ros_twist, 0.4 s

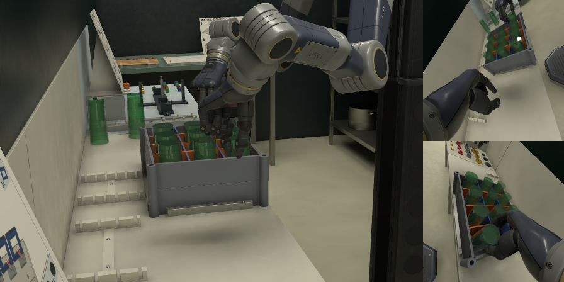R 413 -4 144, -6 8 -100, 64 76 2, 39, tips 15 19 124, 24 75 126, 6 71 125, -10 43 56, -22 42 51. L 465 456 192, 0 0 -100, -42 91 0, 5, tips 15 -32 124, 16 -61 125, 6 -43 74, -10 -40 66, -21 -39 60. Base. Camera 653 1382 475, -15 -95 -27, -99 17 -3

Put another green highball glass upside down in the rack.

right_twist: {linear: {x: -0.002, y: 0.000, z: -0.025}, angular: {x: 0.00, y: 0.00, z: 0.00}}
right_gripper: {position: 0.024}
right_thumb: {thumb_x: 0.000, thumb_y: 0.000, thumb_z: 0.000}
right_index: {index_x: 0.000, index_y: 0.000, index_z: 0.000}
right_middle: {middle_x: 0.000, middle_y: 0.000, middle_z: 0.000}
right_ring: {ring_x: 0.000, ring_y: 0.000, ring_z: 0.000}
right_little: {little_x: 0.000, little_y: 0.000, little_z: 0.000}
left_twist: {linear: {x: -0.001, y: 0.000, z: 0.000}, angular: {x: 0.00, y: 0.00, z: 0.00}}
left_gripper: {position: 0.005}
left_thumb: {thumb_x: 0.000, thumb_y: 0.000, thumb_z: 0.000}
left_index: {index_x: 0.000, index_y: 0.000, index_z: 0.000}
left_middle: {middle_x: 0.000, middle_y: 0.000, middle_z: 0.000}
left_ring: {ring_x: 0.000, ring_y: 0.000, ring_z: 0.000}
left_little: {little_x: 0.000, little_y: 0.000, little_z: 0.000}
cmd_vel: {linear: {x: 0.000, y: 0.000}, angular: {z: 0.000}}
